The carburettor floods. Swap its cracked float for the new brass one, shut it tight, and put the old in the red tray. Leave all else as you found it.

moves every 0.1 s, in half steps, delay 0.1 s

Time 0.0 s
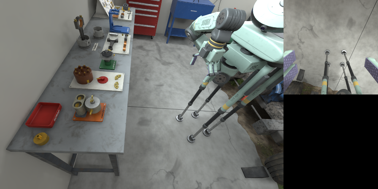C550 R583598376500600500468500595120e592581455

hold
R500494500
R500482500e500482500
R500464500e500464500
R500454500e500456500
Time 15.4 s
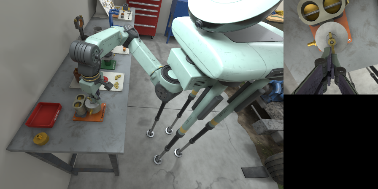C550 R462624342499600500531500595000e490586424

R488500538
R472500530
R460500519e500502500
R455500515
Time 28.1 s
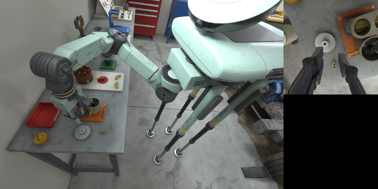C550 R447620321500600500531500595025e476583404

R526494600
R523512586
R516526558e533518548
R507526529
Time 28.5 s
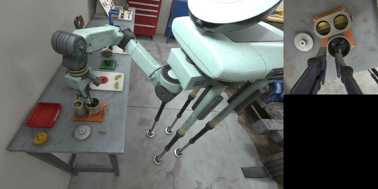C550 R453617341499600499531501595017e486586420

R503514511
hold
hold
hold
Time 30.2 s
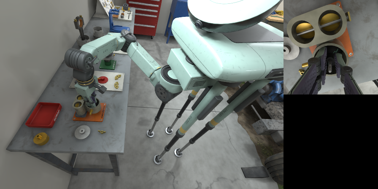C550 R453633344500600500531500595013e487594425

hold
R500500500500500500496
hold
hold
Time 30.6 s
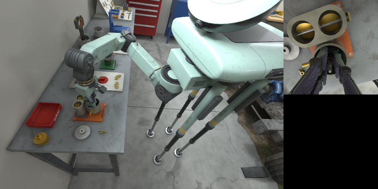C550 R453633344500600500531500595012e487594425

R500474498
R500448498
R500430500
R500426500
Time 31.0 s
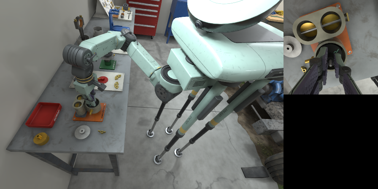C550 R454628344500600500531500595011e487591424

R496424499
R486428498
R457450491
R425472485
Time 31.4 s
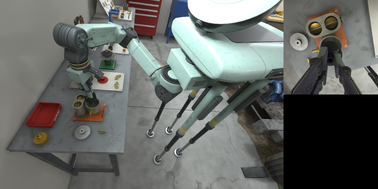C550 R452612344500600500531500595011e487584420

R405490482e464490447
R397498482e463494443
R397502482e461500441
R395506482e461504436
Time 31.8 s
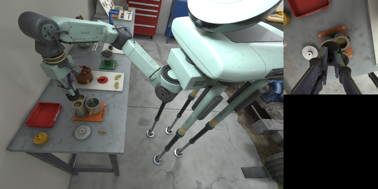C550 R434608341501600500531500595011e480582409

R395514482
R397526482
R405542482
R417558485
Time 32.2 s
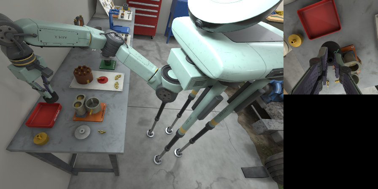C550 R411610337501600500531500595011e471584394

R437578488
R456588493
R478578497
R492558500
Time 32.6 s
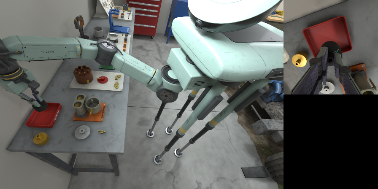C550 R398625334501600500531500595011e466591386

R500530502
R500510500
hold
hold
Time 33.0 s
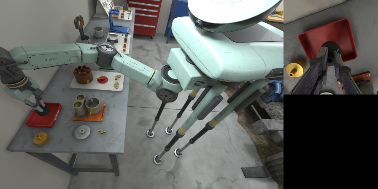C550 R397633334500600500531500595011e465595389

R500516500
R500532500
R500540500
R500536500
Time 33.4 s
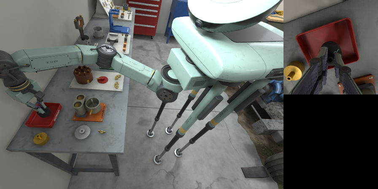C550 R397637334500600500531500595011e465597389

R500526500
R500516500
hold
hold
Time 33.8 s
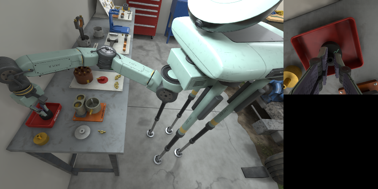C550 R397642334500600500531500595011e464600391

hold
R500500500500500500513
hold
hold
hold
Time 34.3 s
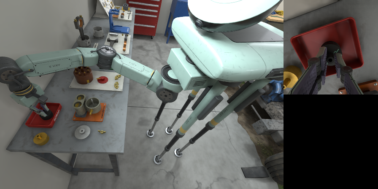C550 R397642334500600500531500595019e464600391

hold
hold
R500490498
R503470497
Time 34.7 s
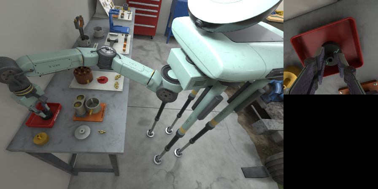C550 R397642334500600500531500595025e464600391

R509456482500500500503
R518456455
R526468430
R531486417
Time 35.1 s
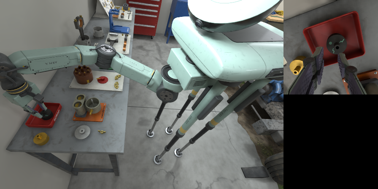C550 R399634327500600500531500595028e464596387

R534500414
R531508417
R525516434
R517524457
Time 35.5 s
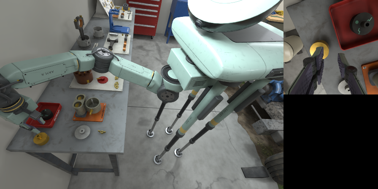C550 R406634309500600500531500595028e463594378

R507520481
R501510494
hold
hold
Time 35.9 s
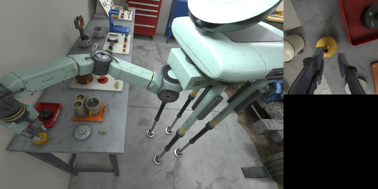C550 R408637305500600500531500595028e462596375

R489508495
R480518491
R483528494
R494528499500500500481
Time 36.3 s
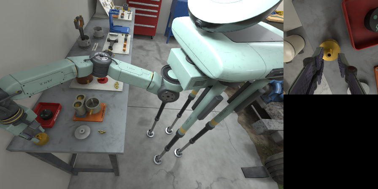C550 R405640304500600500531500595028e461597373

R500518500
hold
R500502500
hold
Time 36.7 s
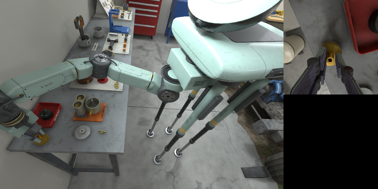C550 R405643304500600500531500595013e461599373

hold
hold
R500500500500500500496
hold
hold
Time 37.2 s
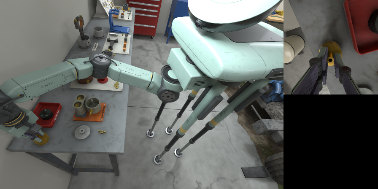C550 R405643304500600500531500595012e461599373

R500474500
R500444500
R500416500
R503402503
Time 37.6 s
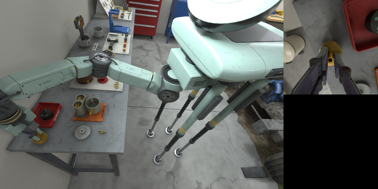C550 R405638304500600500531500595011e461596371

R514394512
R528400521
R544420536
R561440551
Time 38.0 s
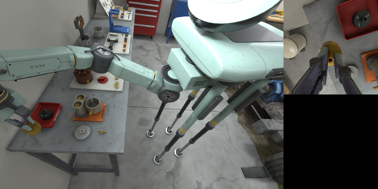C550 R408616307500600500531500595011e465586369

R574464564
R582482568
R584496569
R584500569
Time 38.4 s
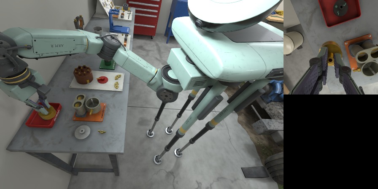C550 R423607319499600500531500595011e470581388

R585502571
R585502571
R584506569
R575512562
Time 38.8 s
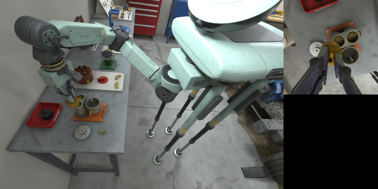C550 R441607334499600500531500595011e479582408

R554522547
R530530526
R514522510
hold
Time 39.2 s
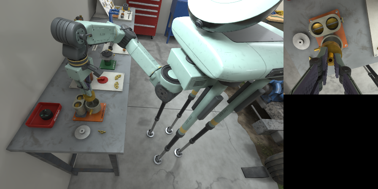C550 R453611344499600500531500595011e486585420

hold
hold
R498512500
R498522500e504504507
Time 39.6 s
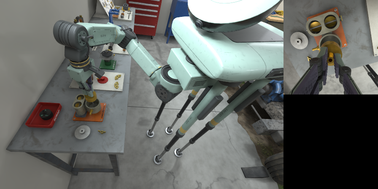C550 R454612344500600500531500595011e486586421

R500532502e514496512
R500538502e519488513
R500548500e511502513
R500556500e503518513
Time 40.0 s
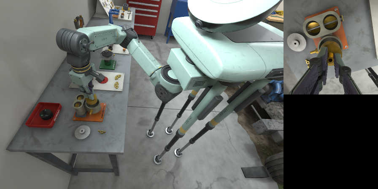C550 R454618344500600500531500595011e488585422

R500560500
R500554500
R502538500
R500522500
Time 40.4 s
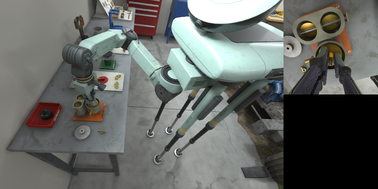C550 R454631344500600500531500595011e488590425

hold
R500502500
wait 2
R500500500500500500510
R500500500500500500505
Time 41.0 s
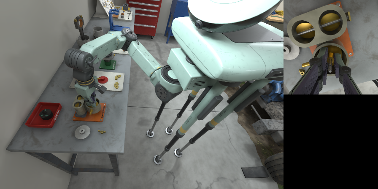C550 R454633344500600500531500595011e488592425

hold
hold
R500488500
R500464500
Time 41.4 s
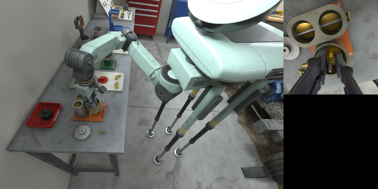C550 R454633344500600500531500595017e488592425

R500440498
R499428496
R494436476500500500521
R484460442
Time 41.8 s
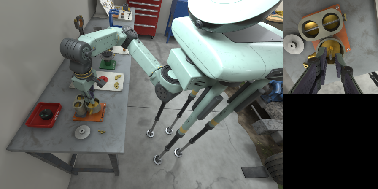C550 R453622344500600500531500595017e489587423

R476486415
R474510407
R476534409
R479558420e461508441
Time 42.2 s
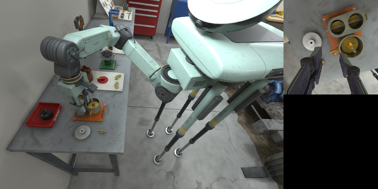C550 R449618328500600500531500595038e480581409

R484578442
R490592466
R496590484
R499568496
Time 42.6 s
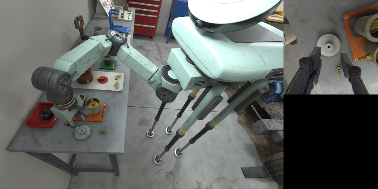C550 R446633315500600501531499595038e473586400

R502542500
R501518502
R500504500
hold
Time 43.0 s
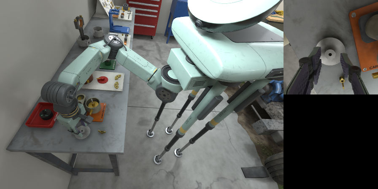C550 R445643315500600500531500595038e471590401

R500500500
R500506500
R500518500
R500524500
R500522500
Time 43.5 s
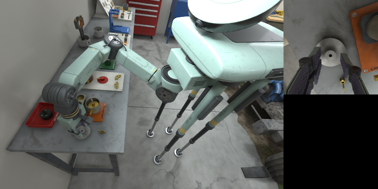C550 R445645314500600500531500595038e471591401

R500516500500500500478
R500510500
hold
hold
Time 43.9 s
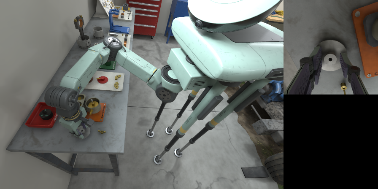C550 R445649314500600500531500595032e470593401

hold
R500500500
hold
R500500500500500500491
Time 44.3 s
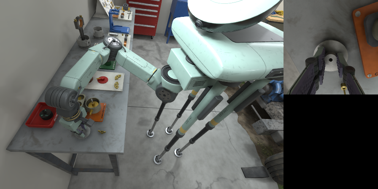C550 R445649314500600500531500595022e470593401

hold
hold
R500472500
R500440500
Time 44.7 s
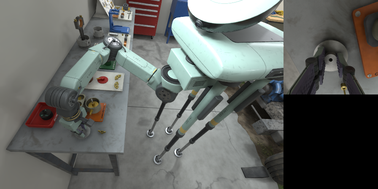C550 R445649314500600500531500595021e470593401

R500410502
R501396504
R506390518
R511398538
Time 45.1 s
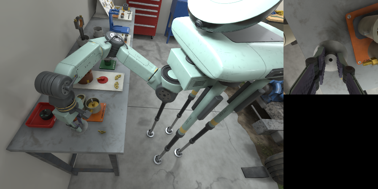C550 R445631315500600500531500595021e473586400

R516422566
R523446586
R527476598
R526498600e552514581
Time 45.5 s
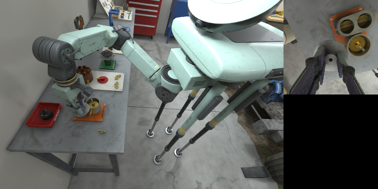C550 R449614328499600499531501595021e481580408

R519520573e539518559
R512532542
R506524518
hold
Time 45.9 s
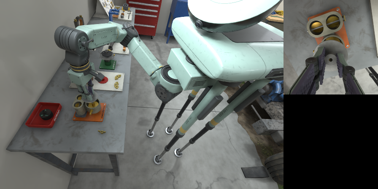C550 R453616344500600500531500595021e489584422

R500502502
hold
hold
hold
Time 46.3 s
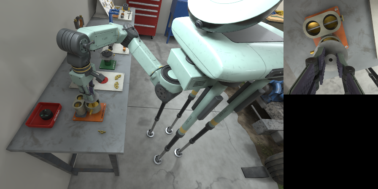C550 R454617344500600500531500595021e489584422

R500508498
R499518498
R498524500
R500528500
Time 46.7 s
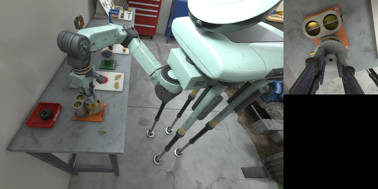C550 R454619344500600500531500595021e489585423

R500532500
R500534500
R500528500
R500516500
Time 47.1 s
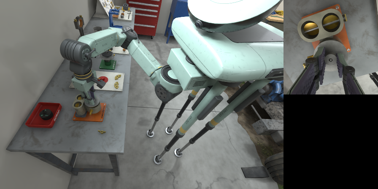C550 R453626344500600500531500595021e488588424

hold
hold
hold
R500500500500500500512
hold
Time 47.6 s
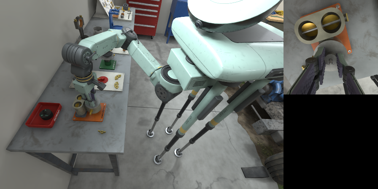C550 R453628344500600500531500595021e488590424

hold
hold
hold
hold
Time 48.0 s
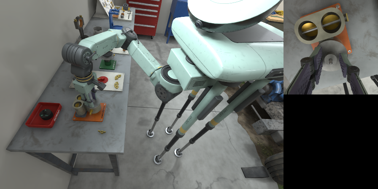C550 R453628344500600500531500595034e488590424

R500486500
R500460500
R510444484500498500492
R524446453500492500500
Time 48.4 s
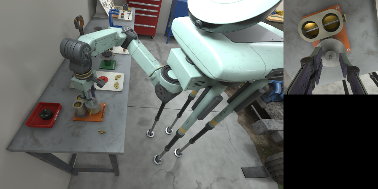C550 R454623344500600500531500595033e488588424

R538468425500486500500e476464448
R547494407500482500500e468470440
R548526409500482500500
R544554418500484500500
